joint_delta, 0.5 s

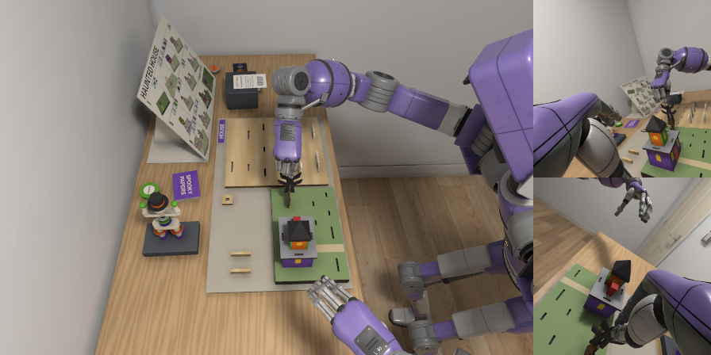R joints 124 33 -63 67 111 -88 -48, 592 -106 166, 0 6 -100, 6 100 6, 0, tips 15 38 125, 16 52 126, 7 45 65, -10 42 57. L joints 113 83 -58 105 134 -54 -19, 498 248 230, 12 -56 -82, -70 53 -47, 96, tips 15 12 123, 21 -106 124, 4 -106 125, -13 -107 122. Torso joints 312. Base. Camera 629 485 887, 2 -62 -78, -100 -4 0

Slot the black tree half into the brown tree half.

R483506500513494512497500t502510497i501493498m500500500r500499500 B500500500
